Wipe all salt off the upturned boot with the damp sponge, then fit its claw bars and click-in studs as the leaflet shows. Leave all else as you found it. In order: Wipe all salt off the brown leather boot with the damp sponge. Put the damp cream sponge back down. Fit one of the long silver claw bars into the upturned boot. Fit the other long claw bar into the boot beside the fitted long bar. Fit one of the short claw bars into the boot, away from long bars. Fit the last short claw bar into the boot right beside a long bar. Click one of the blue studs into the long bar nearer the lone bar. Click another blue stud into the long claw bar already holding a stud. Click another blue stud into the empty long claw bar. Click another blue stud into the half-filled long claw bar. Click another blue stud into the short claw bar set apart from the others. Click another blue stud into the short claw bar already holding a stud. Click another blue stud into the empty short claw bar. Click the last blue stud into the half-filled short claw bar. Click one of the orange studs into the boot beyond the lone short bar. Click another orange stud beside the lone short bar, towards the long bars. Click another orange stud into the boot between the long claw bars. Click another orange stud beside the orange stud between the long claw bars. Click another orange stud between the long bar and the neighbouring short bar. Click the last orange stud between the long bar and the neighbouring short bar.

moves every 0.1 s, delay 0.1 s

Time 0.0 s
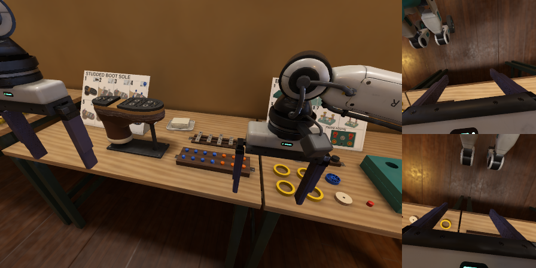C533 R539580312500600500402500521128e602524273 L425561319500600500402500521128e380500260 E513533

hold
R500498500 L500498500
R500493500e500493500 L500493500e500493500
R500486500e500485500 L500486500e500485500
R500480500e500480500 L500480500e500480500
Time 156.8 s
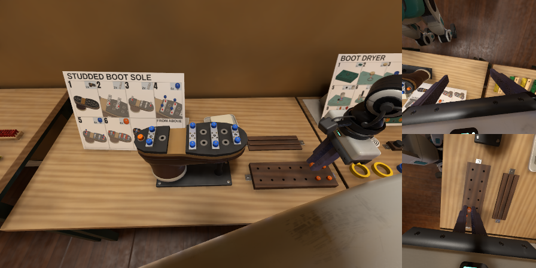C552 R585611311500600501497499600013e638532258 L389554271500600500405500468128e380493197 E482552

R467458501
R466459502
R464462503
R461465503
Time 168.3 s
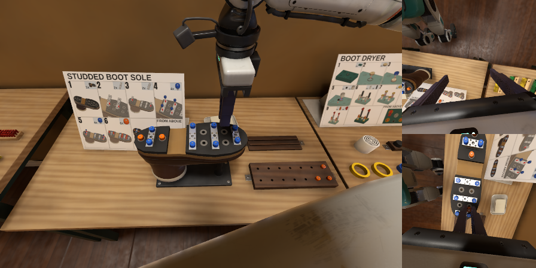C552 R516575322501600499497501600013e587515317 L389554271500600500405500468128e380493197 E482552

R481514501e484507506
R492513501e493506503
R499509500e499504501
hold
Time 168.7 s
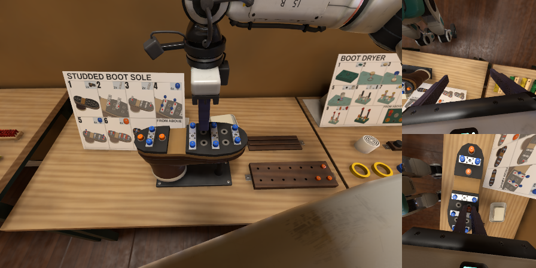C552 R503580321500600500497500600013e578517320 L389554271500600500405500468128e380493197 E482552

hold
hold
R500506500
R500512500
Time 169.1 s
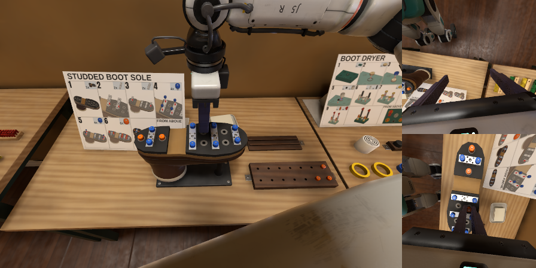C552 R503582321500600500496500600013e578518320 L389554271500600500405500468128e380493197 E482552

R500514500
R500513500
R500512500
R500514500
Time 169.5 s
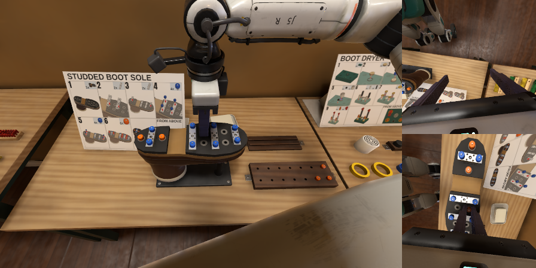C552 R503586322500600500496500600013e578520321 L389554271500600500405500468128e380493197 E482552

R500515500
hold
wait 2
R500509500
R500505500
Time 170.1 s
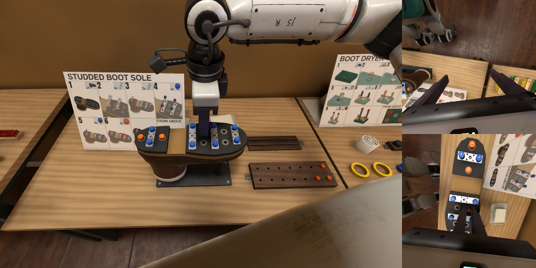C552 R503586322500600501496499600013e578520321 L389555271500600500405500468128e380493197 E482552

R500502500
R500500500500500500510
R500499500500500500509
hold
hold
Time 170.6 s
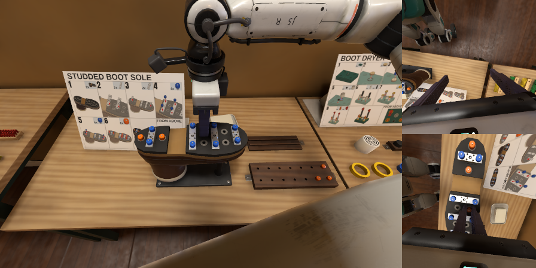C552 R503586321500600500496500600013e579520320 L389554271500600500405500468128e380493197 E482552

hold
hold
hold
hold
R500489500
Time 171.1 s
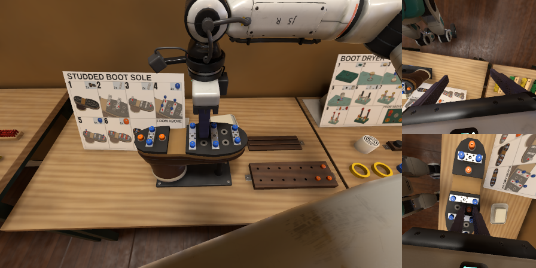C552 R503586322500600500496500600022e579520320 L389554271500600500405500468128e380493197 E482552

R503478499
R512481498
R523489497
R537495496
